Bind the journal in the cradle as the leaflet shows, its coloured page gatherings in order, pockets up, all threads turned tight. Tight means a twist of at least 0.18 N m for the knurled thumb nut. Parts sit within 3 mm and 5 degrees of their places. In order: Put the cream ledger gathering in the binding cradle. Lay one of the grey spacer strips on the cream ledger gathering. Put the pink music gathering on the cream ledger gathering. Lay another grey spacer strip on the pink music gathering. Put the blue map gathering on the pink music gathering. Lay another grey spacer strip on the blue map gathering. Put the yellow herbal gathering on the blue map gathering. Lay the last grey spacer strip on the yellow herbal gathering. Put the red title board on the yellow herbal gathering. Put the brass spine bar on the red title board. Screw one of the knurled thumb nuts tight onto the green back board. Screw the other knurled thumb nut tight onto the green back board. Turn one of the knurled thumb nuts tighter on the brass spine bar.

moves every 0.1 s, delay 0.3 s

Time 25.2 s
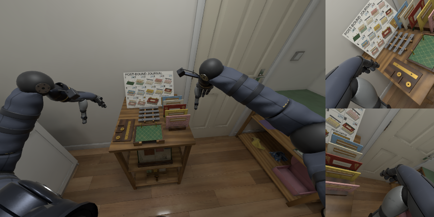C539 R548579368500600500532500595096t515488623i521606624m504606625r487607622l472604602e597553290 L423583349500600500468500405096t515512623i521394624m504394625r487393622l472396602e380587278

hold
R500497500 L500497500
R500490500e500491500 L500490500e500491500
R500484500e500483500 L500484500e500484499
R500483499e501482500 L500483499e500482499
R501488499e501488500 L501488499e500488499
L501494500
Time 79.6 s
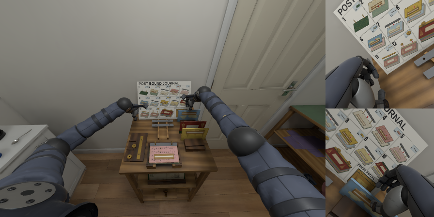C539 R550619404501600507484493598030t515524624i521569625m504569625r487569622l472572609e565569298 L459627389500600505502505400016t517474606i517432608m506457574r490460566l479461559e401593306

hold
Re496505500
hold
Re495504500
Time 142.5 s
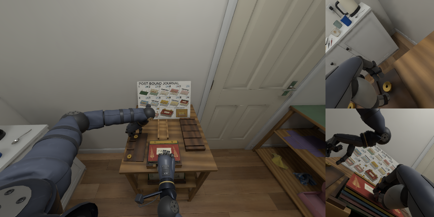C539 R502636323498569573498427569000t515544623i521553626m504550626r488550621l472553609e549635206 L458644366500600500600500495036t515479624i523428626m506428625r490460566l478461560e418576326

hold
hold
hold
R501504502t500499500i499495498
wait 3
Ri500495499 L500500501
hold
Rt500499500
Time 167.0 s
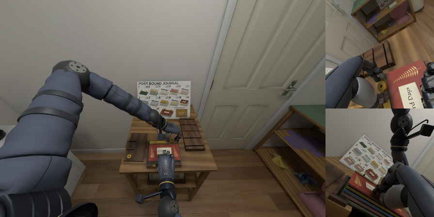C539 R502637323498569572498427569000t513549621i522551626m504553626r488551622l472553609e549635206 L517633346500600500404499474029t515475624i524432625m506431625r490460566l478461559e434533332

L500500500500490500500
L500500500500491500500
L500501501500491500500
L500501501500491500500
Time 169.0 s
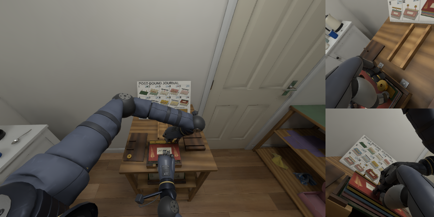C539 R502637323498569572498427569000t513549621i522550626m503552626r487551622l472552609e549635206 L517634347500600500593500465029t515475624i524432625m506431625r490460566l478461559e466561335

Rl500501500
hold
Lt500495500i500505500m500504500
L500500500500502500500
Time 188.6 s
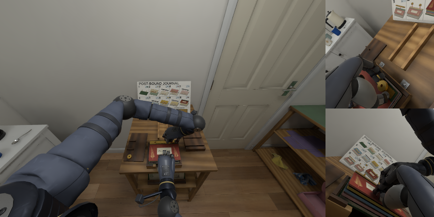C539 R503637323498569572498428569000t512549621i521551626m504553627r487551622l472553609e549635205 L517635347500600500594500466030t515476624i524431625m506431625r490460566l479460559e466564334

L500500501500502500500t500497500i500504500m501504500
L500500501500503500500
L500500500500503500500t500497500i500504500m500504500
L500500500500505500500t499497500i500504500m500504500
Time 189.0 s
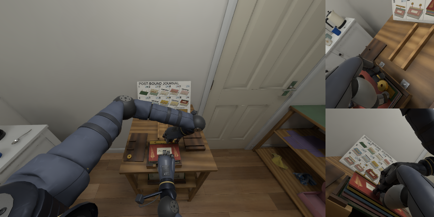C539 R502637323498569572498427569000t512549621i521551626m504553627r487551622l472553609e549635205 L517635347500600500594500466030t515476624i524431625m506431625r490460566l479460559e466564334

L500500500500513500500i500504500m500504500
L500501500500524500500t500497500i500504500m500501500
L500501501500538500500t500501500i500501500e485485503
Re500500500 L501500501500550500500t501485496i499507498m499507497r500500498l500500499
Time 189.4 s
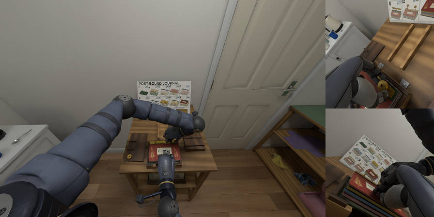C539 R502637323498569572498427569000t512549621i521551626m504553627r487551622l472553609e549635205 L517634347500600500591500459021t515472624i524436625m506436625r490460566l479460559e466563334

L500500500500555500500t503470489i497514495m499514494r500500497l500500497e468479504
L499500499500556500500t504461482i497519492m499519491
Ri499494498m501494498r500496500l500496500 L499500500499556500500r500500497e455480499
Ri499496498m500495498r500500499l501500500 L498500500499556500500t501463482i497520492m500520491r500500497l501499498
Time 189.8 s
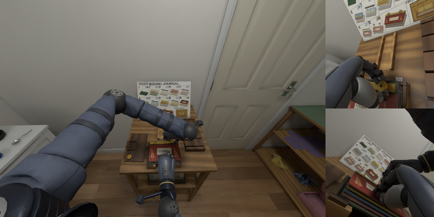C539 R502637323498569573498427569000t512549621i521551626m504553627r487551622l472553609e549635205 L517635347499600500549500413018t516471624i524439625m506437625r490460565l479460559e459557336

Rr500501500l500501500 L498500501500556499500i496519492m500520490l501499498e455483493
Re500502500 L499500501500555499500t500464482m499521490r500500497l501499498
Rt504499501 L499500501500551500500i496517493l500500498
L499501501499547500500r500499497l500500498e496468494
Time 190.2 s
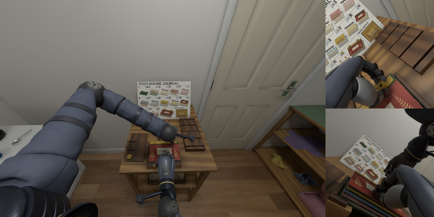C539 R502638323498569572498427569000t512548621i521550626m503553627r487549621l473551609e549636205 L517635347499600500466500406015t518468624i525440625m507437625r490460561l479460555e441550335

Ri500496499r500498500l500497500 L499501502499536499500
Ri500497499m501496498r500499500l501500500 L499499504500521499500m502522489r500499498l500499498
Rt504498501 L500500504500511500500e513484499
Ri499498499r500501500 L500500504499507500500t499466483r499499499e513487499
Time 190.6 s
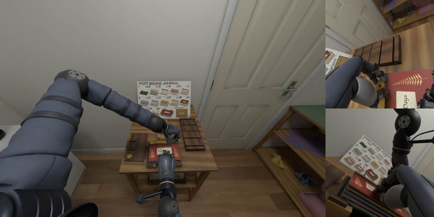C539 R503637323498569573498427569000t512548621i521550625m503553627r487551622l472553609e549635206 L517635346499600500411500455012t518467623i525443624m503437625r490459558l479459553e432539332

L500500504499507500500e512489499
Ri499497499 L500500503500507500500e508493499
Rt503499501 L500500504500507501500t498465483i495514494r500499499e501500500
L500500504500507501500e494506501
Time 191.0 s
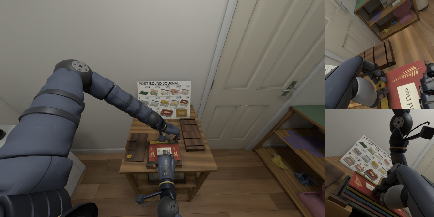C539 R503637323498569573498427569000t512548621i521550625m503553627r487550622l473553609e549635206 L517635346500600500404500473012t518467623i525443624m504437625r490458557l478458551e437531332

Rt503500501m501496497 L501500504500508500500e487515502
Rt503499501 L501500504500508500500
L501500505499507500500t497465482
L501500505499507500500
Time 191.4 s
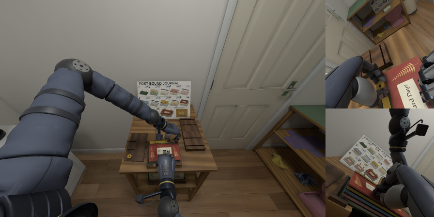C539 R502637323498569573498427569000t512548621i521550626m503553627r487551622l473553609e549636206 L517635346500600501401500485013t518467623i523442625m504437625r490458556l478458551e438531332

L501500505500507500500
L501500505500509500500t496466483m501523488
L501500505499518500500
L501500505499529500500
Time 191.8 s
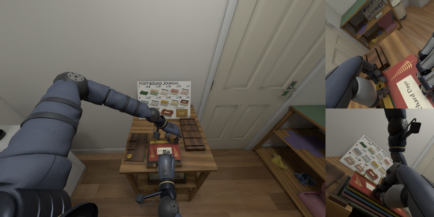C539 R503637323498569573498427569000t512549621i521551626m504554627r487551622l473553609e549635206 L517635346500600501400500497013t518467623i523442625m504437625r490458556l478458551e430541333

L501499507500535499500t496465482i498512494m497522489
L502499507500543500500
L503499507500551500500e538519508
L505499507499555499500t501465483i499510496m493522490e550512508
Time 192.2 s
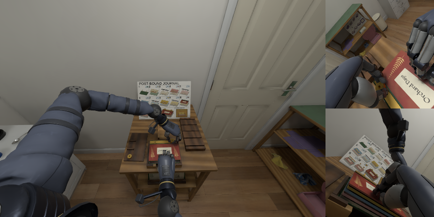C539 R503637323498569573498427569000t512549621i521551626m504554627r487551622l473553609e550636206 L517635346500600500405499531013t516468623i522444624m510437625r490458556l478458551e427553333

L506499506499556499500e556507506
L508499504500556500500t508464482i498513494m496523489e559505503
L510499502500556500500e557502499
R502503501499500501500 L510498501499556500500t500473485i498510495m506521490e554498496
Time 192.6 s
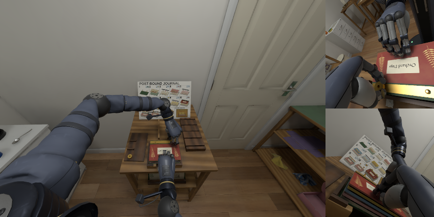C539 R503637323498569573498427569000t512549621i521551626m504554627r487551622l473553609e550636206 L516635347500600500454500589011t513466623i522446623m505435626r490458556l478458551e441562335

L509498501499556501500t497475486i498514494m506521490e546494493
L507499500500556501500t494481489e538492494
L507499500500555500500t493482490i497518493e527490495
R501503501 L505499501500537500500t492481489m500520490
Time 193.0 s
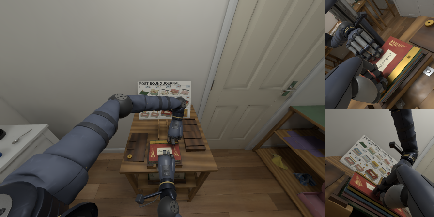C539 R503637323498569572498428569000t512549621i521551626m504554627r487551622l473553609e550636205 L516635347501600500537500593000t527450617i523443624m500441624r490458556l478458551e463563335

L505499500500514500500
Lt492480489i496519492m499521490
L507499500500500500500
Lt493479488
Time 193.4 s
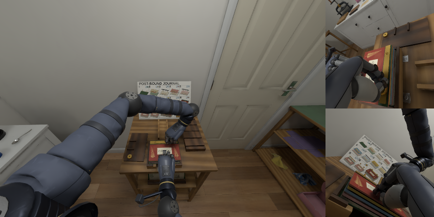C539 R503637323498569572498428569000t512549621i521551626m504554627r487551622l473553609e550635205 L516635347500600500586500552000t528450618i523444624m507442624r490458556l478458551e473559334

Lt496481489i499520491m501520489
Lt496489494i500516493m502515492r500500501l500500501
Lt492508503i502503498m502501498r500501504l501501504
Lt490525507i502490500m500488500r500502508l501502507
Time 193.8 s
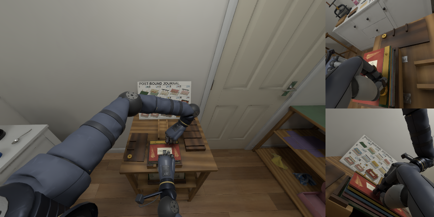C539 R503637323498569572498428569000t512549621i521551626m504554627r487551622l473553609e550635205 L516635347499600500586501550000t527447617i520444625m503445624r490458556l478458551e473559334

Rt504499501i499494498m500493498r500496500l500496500 Lt489529507i502488500m498487500r500501505
Ri499496498m500495498r500500499l499500500 Lt487533507i502490501m499488500l500501504
Rt504498501r500501500 Lt485531505m500494501r500500502
Rt503497502i500497499 Lt487517501m500499501l500500502
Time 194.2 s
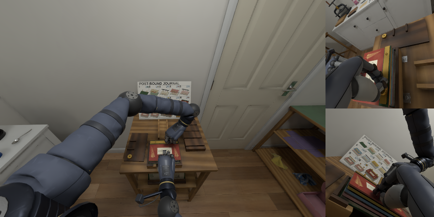C539 R503637323498569572498428569000t512549621i521551626m504554627r487551622l473553609e550635205 L516635348500600501586500551000t527452619i522439625m506438625r490459562l479460556e473559333

Rt503497501l500501500 Lt497499500r500500502
Lt502491500r500500502
Rt503496502i499498499m501496498
Rt504500501i499494498m501494498r500496500l500497500
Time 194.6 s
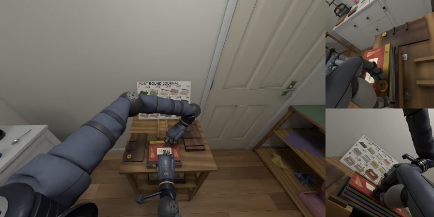C539 R502637323497569572498428569000t512549622i521550626m503553627r487551622l472553609e549635205 L517635347500600500586500551040t511486625i524432626m506430626r490459564l479461559e473559333

Rt503498502i499497499m501496498r500500499l500498500
Rt503496502i499498500l501500500
Rr500502500 L500500500500499500500
R501503501t503497501l500502500 L500500501500497500500
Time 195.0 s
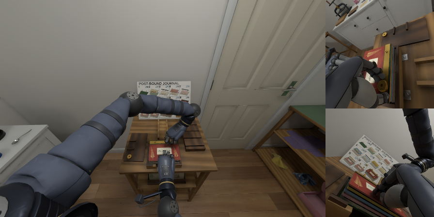C539 R502637323497569572498428569000t512549622i522550625m503553627r487549622l472552610e549635205 L517635347500600500586500551030t514476625i524432626m506431626r490459566l479461560e473559333

Rt503498500i499496498 L500500501500492500500
Ri499495498 L500500501500486500500
Rt503499500m500495497 L500499500500472500500
L500498500500458500500e483505503
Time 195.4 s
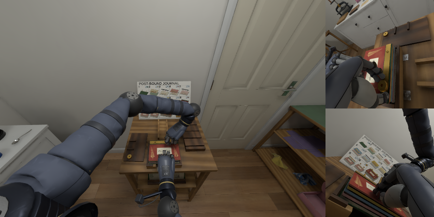C539 R502637323498569572498428569000t512549622i521552626m504554627r487551622l473553609e549635205 L517635347500600500584500554030t514476625i524432626m506431626r490459566l479461560e473559333

L499499501500451500500
Rm501495498 L500499501500449499500e466503505
L499500500500448499500
L499499500500448500500e454501503
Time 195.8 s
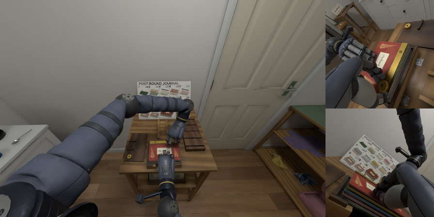C539 R502637323497569572498428569000t512549621i521551626m503553626r487551622l472553609e549635205 L517634347500600500548500588030t514476625i524432626m506431626r490459566l479461560e469561334

L499500500499448500500
L500500500500449499500e450495497
L500500499500449499500
L500500499500449499500e455487492
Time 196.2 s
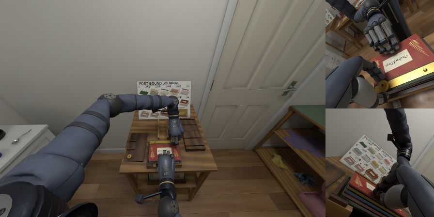C539 R502637323498569572498428569000t512549621i521551626m504554627r487551622l472553609e549635205 L517633347499600501471499596030t514476625i524432626m506431626r490459566l479461560e452562336

L500500500501453499500
L500500500501458500500
L500500499500463500500e488472496
L501500499500473499500
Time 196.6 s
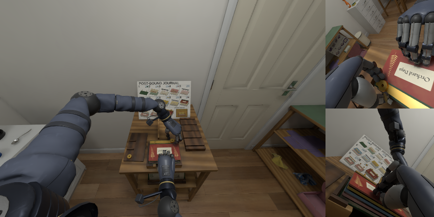C539 R503637323498569572498428569000t512549621i521551625m504553627r487551622l472553609e549635205 L517633347500600500412500548030t514476625i524432626m506431626r490459566l479461560e432559334

L501500499500481499500e506475500
L500501500500485500500
L500500501500485500500
L500500500499485500500e515477500
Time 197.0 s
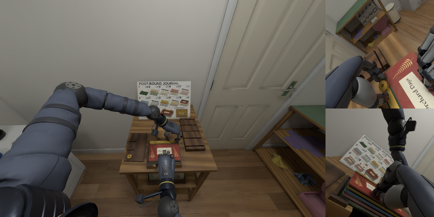C539 R502637323498569572498428569000t512549621i521551625m504553627r487551622l472553609e549635205 L517634347500600501400500502030t514476625i524432626m506431626r490459566l479461560e426549332

L500500499499486501500e504489499
L500501499499484501500e491514500
L501501500500476500500e476540499
L500501501501468500500e475554498
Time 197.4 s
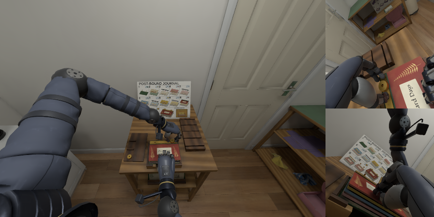C539 R502637323498569572498428569000t512549621i521551625m504553627r487551622l472553609e549635205 L517634347500600500402500480030t514476625i524432626m506431626r490459566l479461560e431538332

Re502501501 L499501503501463500500
L500501503501457500500
Rt504500501 L502502501501456500500
Ri500493498m501493497r500496500l500496500 L502501500501472499500
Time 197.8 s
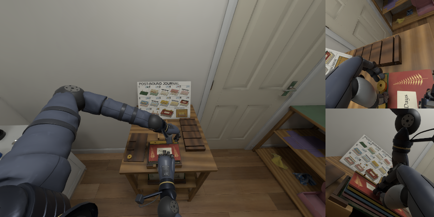C539 R503638323498569572498428569000t512549621i521551625m504553627r487551622l472553609e549635205 L517635346499600500418499443030t514476625i524432626m506431626r490459566l479461560e424552331

Ri500495498m501495497r501500500l500499500
Ri499495498r500501500
Ri499493498m500493498r500498500l500499500
Rl500497500
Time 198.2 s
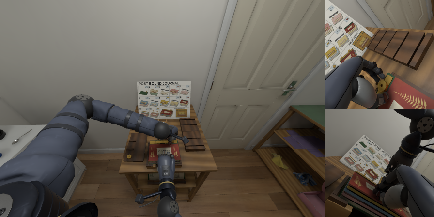C539 R502637323497569572498428569000t513549621i522551626m504553627r487549622l472551610e549635205 L517635347500600501455501411030t514476625i524432626m506431626r490459566l479461560e428562332

Rm500493497
hold
L501501500
hold
